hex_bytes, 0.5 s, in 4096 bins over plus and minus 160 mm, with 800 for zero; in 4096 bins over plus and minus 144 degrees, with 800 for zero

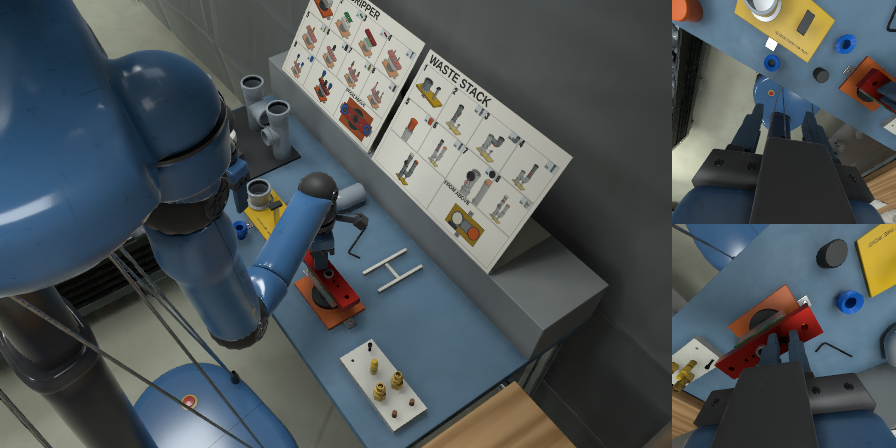R -38 1100 817, -1 100 0, -18 0 98, 16. L -234 1003 910, 0 100 0, 81 0 -59, 57. Base. Camera 1204, 0 77 64, 100 0 0

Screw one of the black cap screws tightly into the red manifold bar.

7FD8027FE7FE7FE5D4FF080080080080080080065F800800800
